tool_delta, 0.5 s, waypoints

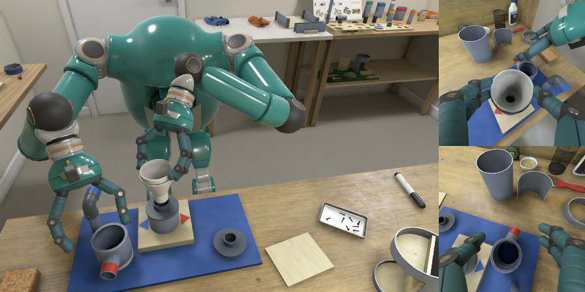R -228 456 342, 33 80 -50, -84 0 -54, 89, tips 0 -53 146, 12 52 147, -12 52 146. L -128 413 469, -27 69 -67, -93 0 37, 65, tips 0 42 145, 12 -39 146, -12 -41 146. Base. Camera 612, 1 60 80, 100 -1 0

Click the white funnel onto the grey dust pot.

R501500499500500500500t500500500i500500500m500500500 L491500509500500499485t500483497i500513498m500514498
